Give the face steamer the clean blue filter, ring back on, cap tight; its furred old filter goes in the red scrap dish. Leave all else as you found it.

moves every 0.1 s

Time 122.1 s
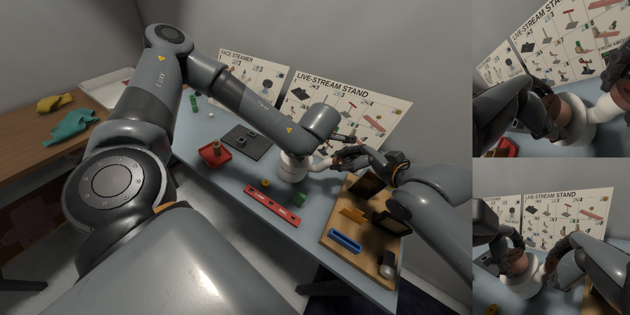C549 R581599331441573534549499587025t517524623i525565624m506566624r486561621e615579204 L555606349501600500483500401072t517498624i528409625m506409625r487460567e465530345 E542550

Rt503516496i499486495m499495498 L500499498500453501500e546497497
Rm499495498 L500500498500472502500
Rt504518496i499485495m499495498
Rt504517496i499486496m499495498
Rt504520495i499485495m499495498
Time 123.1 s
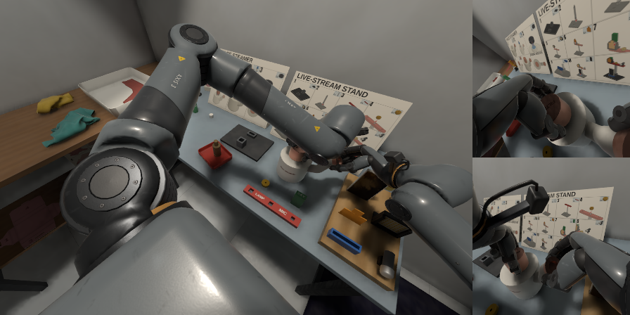C549 R581599331441573534549499587025t517524623i525565624m506566624r486561621e615579204 L555606349500600500527500404064t517494624i527413625m506413625r487460567e478530344 E542550

Rm499495498 Lt500495500i500505500m500505500
Ri499486496m499495499 Lt500495500i500505500m500505500
Ri499487496m499495498 Lt500495500i500505500m500505500
Lt499500500i500505500m500505500
Lt500501500i500501500m500505500
Lt500499500m500501500
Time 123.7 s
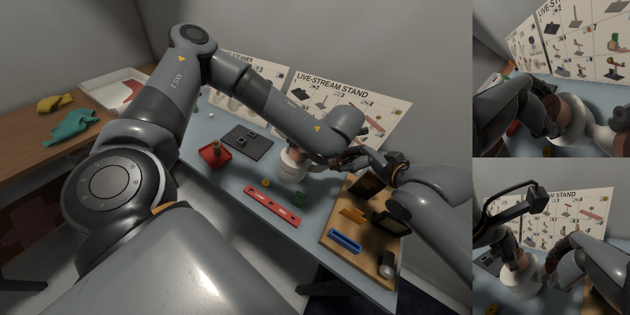C549 R581599331441573534549499587025t517523623i525565624m506566624r486561621e615579204 L555606349500600500527500404055t517491624i527419625m506420625r487460567e478530344 E542550

Lt501486499i500505500m500505499r500500498
Lt501474497i499511499m500510498r500500497
Lt502468494i499515498m500514496
L500499500500514500500i499515498r500500497
L500499501500535500500t503469493i499517497m500516495r500500497e471495501
L499500500500548500500
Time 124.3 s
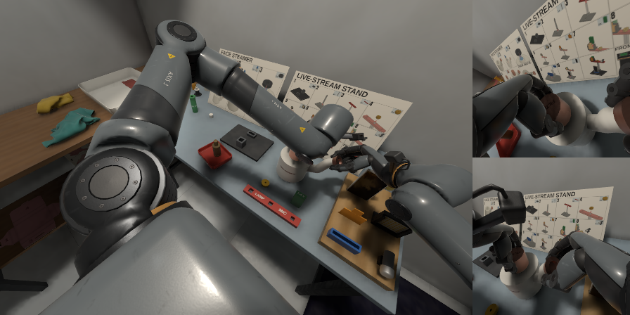C549 R580599331441573534549499587025t517524623i525565624m506566624r486561621e615579205 L555606349499600500493500400051t516488624i527420625m506421624r487460562e472529345 E542550

L498500500500551500500m500516496r500500497
L499499500500552500500e452499496
L500500499500553500500
L500500499500550500500r500499498
L499500499500545500500e480492493
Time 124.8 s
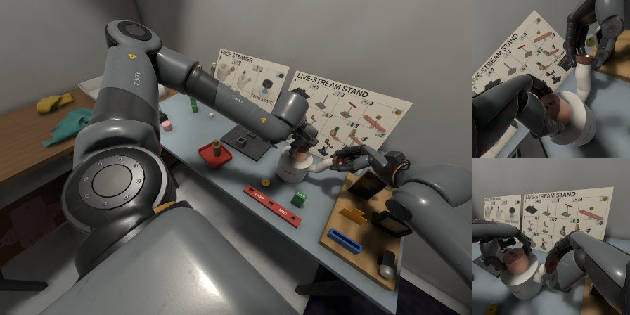C549 R581599331441573534549499587025t517523623i525565624m506566624r486561621e615579204 L556606349499600500415499448051t517487623i527419625m506421624r487459559e450529342 E542550

Rt504520495i499485495m499495498 L498500499499541500500e492485493
Rt504517497i499486496m499496499 L499500500499536500500r500499498
Rt504520495i499485495m499495498 L499500500500532500500
Rt504523494i499483494m499494498 L499499500500530501500
Rt504526492i499482493m499493497 L499500500500530501500e508508505
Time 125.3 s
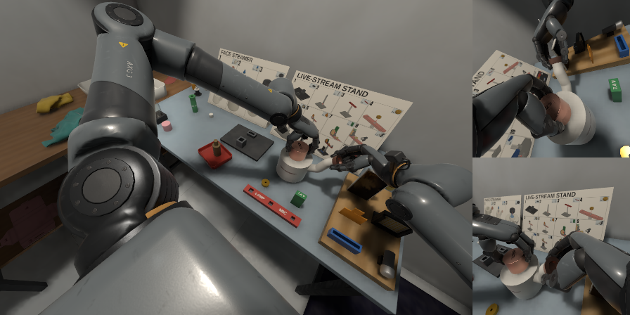C549 R580599331441573534549499587025t517524623i525565624m506566624r486561621e615579205 L556606349500600501400500510051t517487623i527419624m506421625r487458557e450523341 E542550

Rm499493497 L499500500500533501500e507523509
Rm499493497 L499500499499535501500e509530510
Rt504525493m499493498 L499500499499539501500
Rt504521494i499484494m499494498 L498500499500546502500
Rt504523494i499482494m499493498 L499500499500551502500
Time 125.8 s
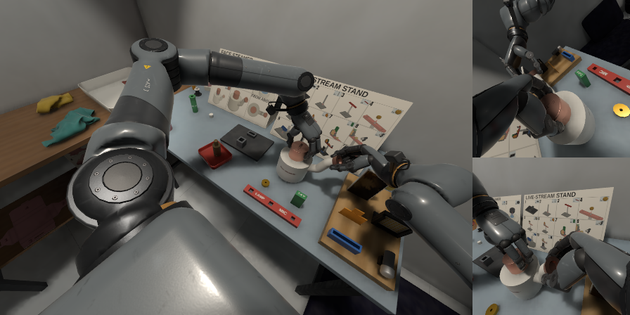C549 R580599331441573534549499587025t517524623i525565624m506566624r486561621e615579204 L556606349500600501434500575051t517487623i527419624m506421625r487458557e458536345 E542550

Rt504525492m499492497 L499500500500553502500
Rm499492497 L499500500500553502500e549513500
Rt504525493i499481493m499492497 L498500500500552501500
L498500500501551501500e545502493
L499500500502551501500
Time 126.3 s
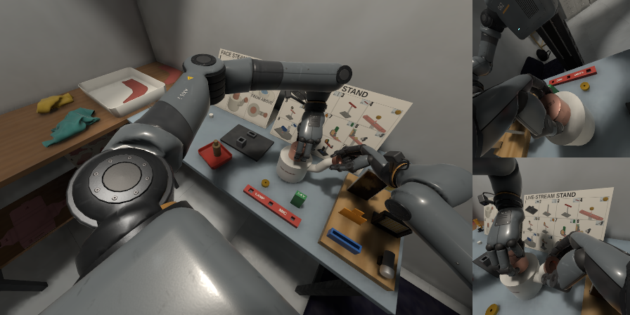C549 R580599331441573534549499587025t517524623i525565624m506566625r486561621e615579205 L556606349501600499527500596051t516487623i527419624m506421625r487458557e482543345 E542550

L499500500502552501500e536499490
L499500500501552501500e530491489
L499499500501538501500e520485491
L499499500501516501500
L499499500501503500500
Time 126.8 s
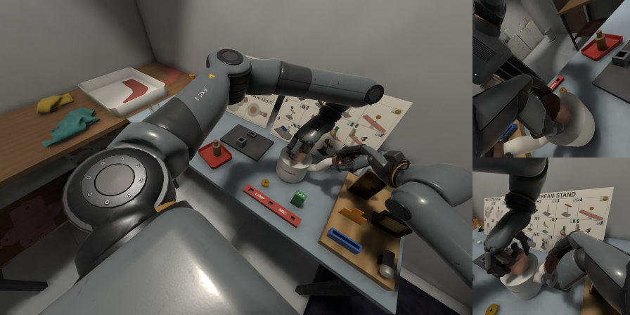C549 R580599331441573534549499587025t517524623i525565624m506566625r486561621e614579205 L555607349499600499579501561051t516488623i527420624m506421625r487458557e496539341 E542550

hold
Lt504470494i499516498m500515496r500499500
Lt502485499i499508500m500507499
Lt500501500i500499500m500500501r500501500
Lm500499500r500501500
Lt500501500i500498500m500498500
Lt501501500i500498500m500498500
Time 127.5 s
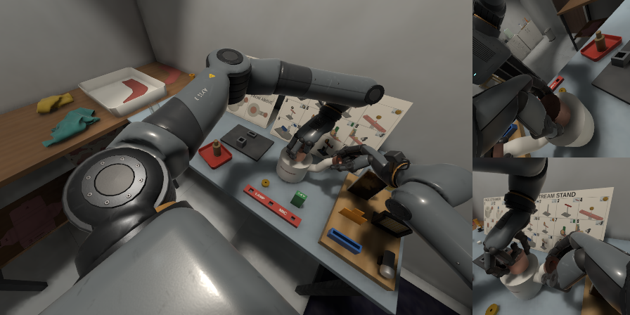C549 R580599331441573534549499587025t517524623i525565624m506566625r486561621e615579205 L555606349499600500580501561055t515491623i527418625m506419625r487458556e496539341 E542550

Lt501502500i500497500m500497500
Rt504516496i499485495m499494498 Lt501508500i501492500m500491500r500501504
Rt504517496i499485495m499494498 L500500499t501508500i501491500m500490500r500501505
Rt504520495i499484495m499493498 Lt501505500i501494500m500493500r500500507
Rt504524493i499482493m499493497 Li500498500r500501506
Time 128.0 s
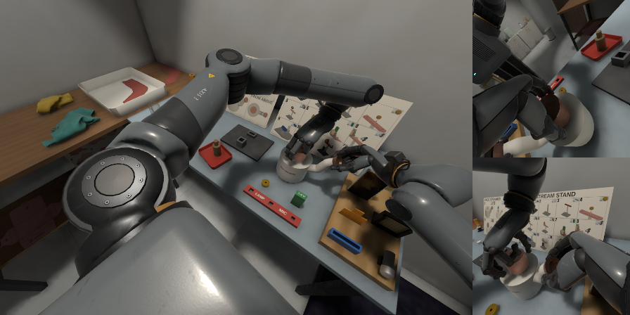C549 R581599331441573534549499587025t517524623i525565624m506566625r486561621e615579204 L555606349500600500579500561073t517498624i528409625m506409625r487459561e495539341 E542550

Rt504525492m499492497 L500500499500487500500r500500505
Rm499492497 L500500499500466500500e488500505
Rm499493497 L499499500500452499500
Rt504521494i499483494m499493497 L498499501500449499500r500500501e468495510
Rt505524493i499482493m499492497 L499499500499448499500
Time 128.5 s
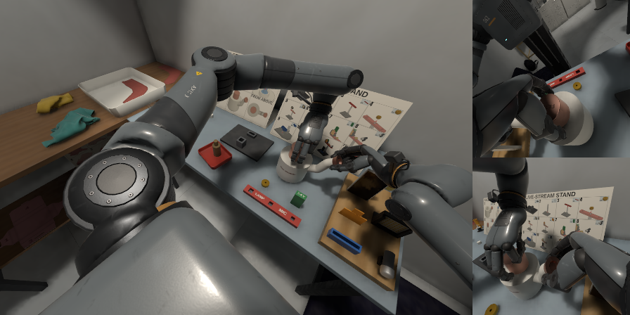C549 R580599331441573534549499587024t516524623i525565624m506566624r486561621e615579204 L555607349500600501537500593073t517498623i528409625m506409625r487459566e486538344 E542550

Rm499492498 L500499499499448499500e458490507
Rm499492498 L499499499499448499500
L499499500500449499500
L499499500500449499500e456484497
L499499499500448499500
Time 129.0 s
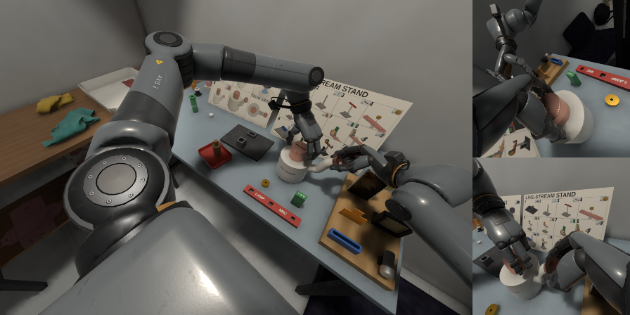C549 R581599331441573534549499587025t517524623i525565624m506566625r486561621e615579204 L555607349499600501444499583073t517498623i528409625m506409625r487460567e463532345 E542550

L499499499500452499500e468478491
L499499499500459498500
L500499499500464498500e488477490
L500500498500468499500
L500499498500471499500
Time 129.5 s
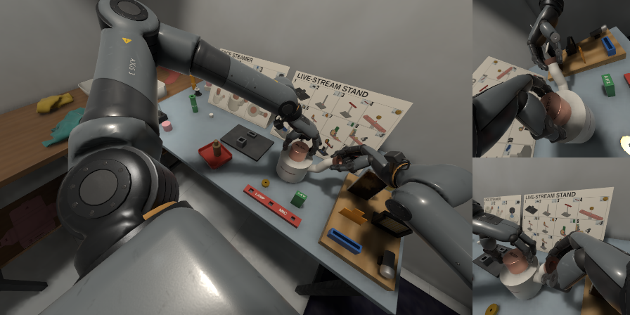C549 R581599331441573534549499587025t517524623i525565624m506566625r486561621e615579204 L555607349499600500401499511073t517498623i528409625m506409625r487460567e453520340 E542550

L500500497500474499500e491501498
L499500497500474499500e488516503
L499501499500468500500e488525506
L500500500500460499500
L501499500501454499500
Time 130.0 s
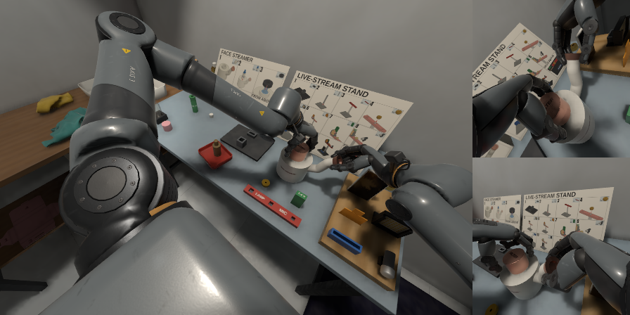C549 R581599331441573534549499587025t517524623i525565624m506566625r486561621e615579204 L555607349498600499408498461073t517498623i528409625m506409625r487460567e449526341 E542550

L502498499501451499500
L501499498500449499500
L500500499500449500500
L500500500500449501500
L500500499500449501500e551500499
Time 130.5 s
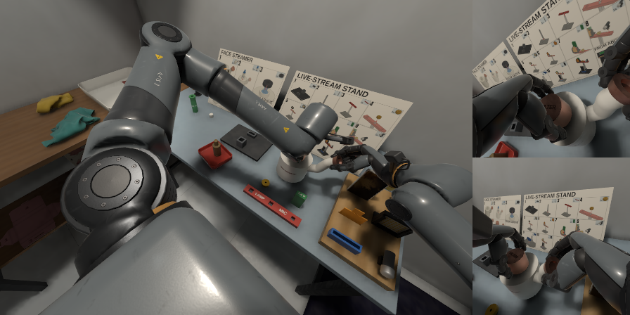C549 R581599331441573534549499587025t517524623i525565624m506566625r486561621e615579204 L555606349501600499487499401073t517498623i528409625m506409625r487460567e467530345 E542550

L500500498501460501500e541494496
L501499498501481501500
hold
hold
hold
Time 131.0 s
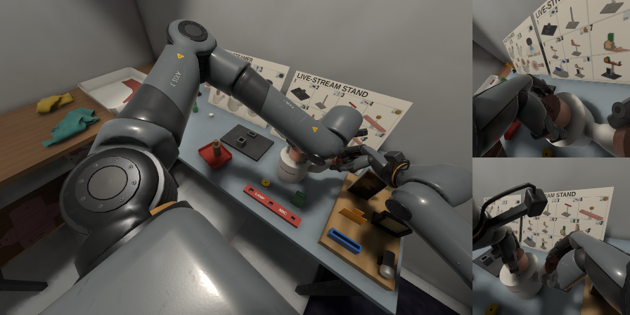C549 R581599331441573534549499587024t517524623i525564624m506565625r486561621e615579204 L556606349500600500523500403073t517498623i528409625m506409625r487460567e477529344 E542550

hold
hold
L500500499
hold
hold
Lt500494500i500505500m500505500
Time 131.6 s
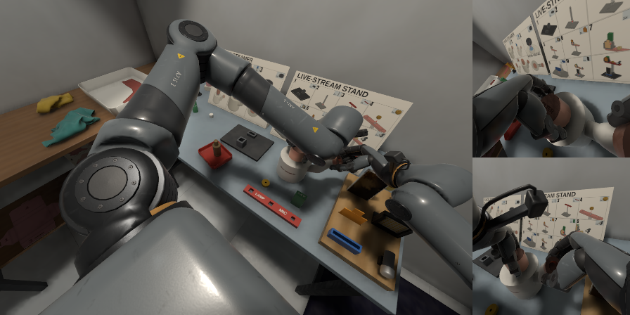C549 R581599331441573534549499587024t517524623i525564624m506565625r486561621e615579204 L556607349500600500523500403073t517498623i528409625m506409625r487460567e478529344 E542550

hold
Li500505500
Lt500495500i500505500m500505500
Lt500495500i500505500m500505500
Li500505500m500505500
Lt500501500i500505500m500505499
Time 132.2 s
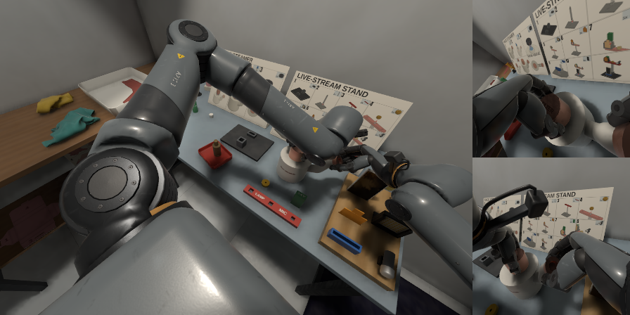C549 R581599331441573534550499587024t517524623i525564624m506565625r486561621e615579204 L556607349500600500523500403056t517490624i527418625m506417625r487460567e478529344 E542550

Rt503525492i499483494m499492496 Lt500501500i500501500m500506499
Lm500506500
Lt500493500i500502500m500502500
Rt504518496i499486496m499495498 Lt501480498i499508499m500506498r500500497
Rt504515496i500487496m499495498 Lt502469495i499514498m500511496
Rm499495498 L500500499500511500500t502469494i499515498m500514496r500500497
Rt503516496m499495498 L500500500500532500500t503468493i499517497m500516496r500500497
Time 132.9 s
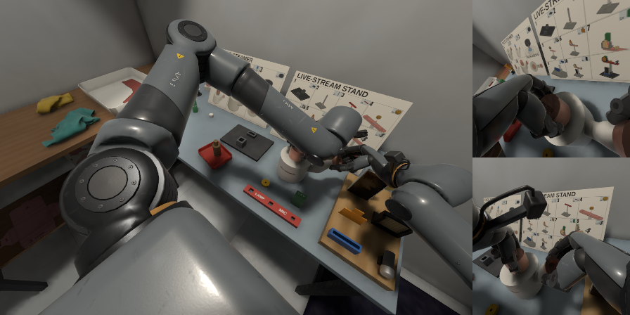C549 R580599331441573534549499587025t517524623i525565624m506566624r486561621e615579204 L555607349500600500517500401051t516488623i527420625m506421624r487459564e476529344 E542550

L499499500500546500500r500500497e458496501
Rt503518496m499494498 L498499500500551500500r500500497
Rt502517496i500487496m499495498 L499500500500552500500r500500497
Ri500487496m499495498 L499500500500552500500e459497493
Ri500487496m499495498 L499500499500549500500r500499497
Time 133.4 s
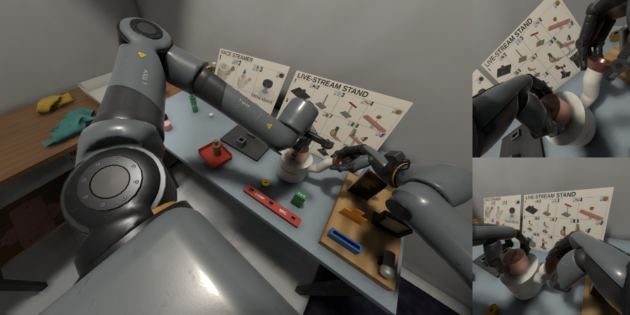C549 R580599331441573534549499587025t517523623i525564624m506566624r486561621e615579204 L556607349499600500430499428051t517488623i527420624m506421624r487459560e453527343 E542550

L499500500500545500500
L499500500500542500500e492487494
L499500500499535500500t502469494r500499499
L499499501499530500500
Rt503520495i499486495m499494498 L499499501500528501500
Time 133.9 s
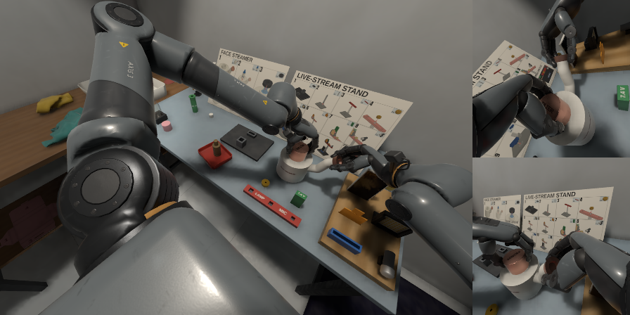C549 R580599331441573534550499587025t517524623i525564624m506566624r486561621e615579205 L556607349500600500401500488051t517488623i527420624m506421624r487458557e450522340 E542550

Rt504524493i499484494m499493497 L499500501501528501500e507506504
Rt503525492i499483494m499493497 L499500500500531501500e505523509
Ri499483494m499493497 L499500500499533501500e506529510
Ri499483494m499493497 L499500500499537501500e514530510
L499500500500544501500
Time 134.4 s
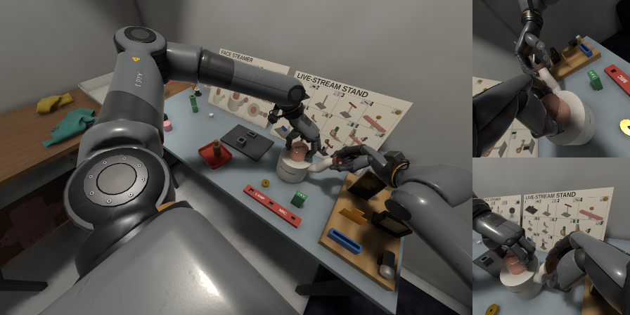C549 R580599331441573534550499587024t517524623i525564624m506566624r486561621e615579205 L556607349500600501414500551051t517488624i527419624m506421624r487458557e454532344 E542550

L499500500500549502500
L499500500500552502500
L499500500500552501500e547512501
L499500500500552501500
L499500500501552502500e549506494
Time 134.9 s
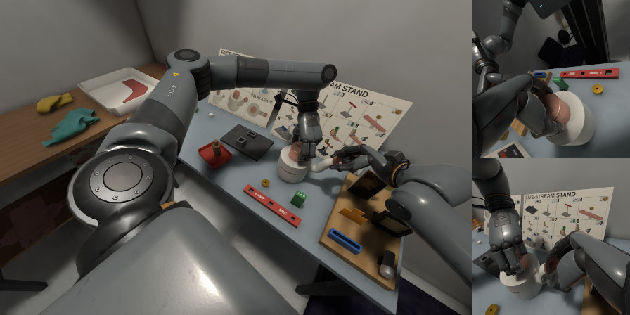C549 R580599331441573534550499587024t517524623i525564624m506566624r486561621e615579205 L556607349501600500493500600051t517488624i527419624m506421624r487458557e476542346 E542550

L499500500501552502500e546501491
L499500500501552501500
L499500499502551501500e532495490
L499499500502543501500e523489491
L498499500501524501500t497468493m500514497r500499499
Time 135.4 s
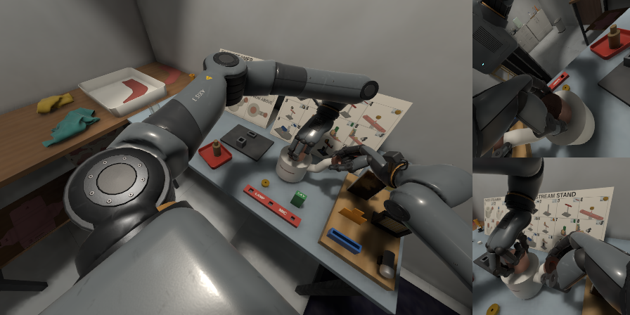C549 R580599331441573535550499587025t519524623i525564624m506565624r486561621e614579205 L556607349500600500574500567050t526489624i526421624m506424624r487458557e495541341 E542550

Ri499483494m499494498 L498500500t490467493i499515498m500511498
hold
Lt487467492i499514498m500510498
Rt500516496i500490497m499497499 Lt496480498i500509499m500506499
Rt500503500i500498500m500499500 Lt499497500i500501500m500501500
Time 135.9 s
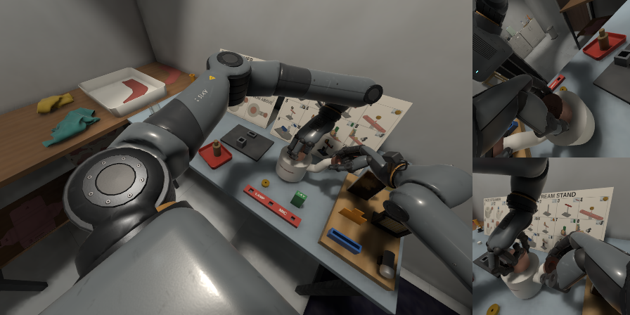C549 R580599331441573535550499587025t519523623i525564624m506564624r486561621e614580205 L556607349499600499578501563050t527490624i526422624m506425624r486457556e496540341 E542550

Rt500499500i500501500m500501500r500501500 Lt500501500i500499500m500499500
Rt500499500i500502500m500502500r500502500 Lt499501500i500498500m500498500
Rt500499500i500502500m500502500r500503500 Lt499501500i500498500m500499500
Rt500498500i500502500m500502500r500503500 Lt500502500i500497500m500499500
Rt500494500i501508500m500508500r499509500 Lt497506500i501493500m500491500r500501503
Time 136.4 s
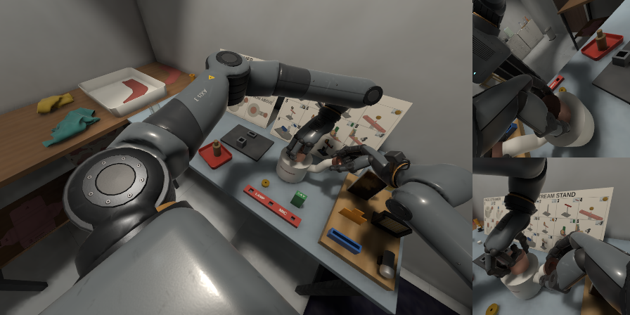C549 R581599331441573534549499587031t519519624i525567624m506567624r486563621e615579205 L555607349500600500579500561056t527492624i527419624m506421624r486457556e495540341 E542550

Rt499489499i501513500m500515500r498518500 Lt494510500i501488501m500484500r500501505
Rt498485499i502518500m500516500r498517500 Lt493513499i501485500m500478499r500501505
Rt498484499i502519500m500517500r498520500 Lt494510500i501487500m500485500r500501505
Rt499490500m500512500r499514500 Lt496506500m500494500r500501505
Rm500508500r499510500 Lt497501500r500501504
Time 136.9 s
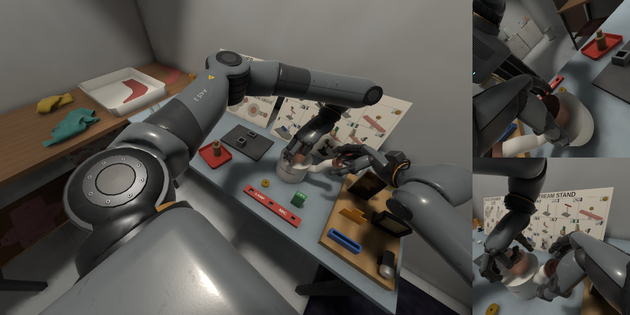C549 R581599331441573534549500587074t517501623i528591624m506590624r484590621e615579205 L555607349500600500579500561091t518507624i528400625m506399624r487459564e495540341 E542550

Rt500499501i500502500 Lr500501503
Lr500501502
R502497499t500501500 L500495500
R508490495 L500484500e500486498
R515481491 L500471500e501475496
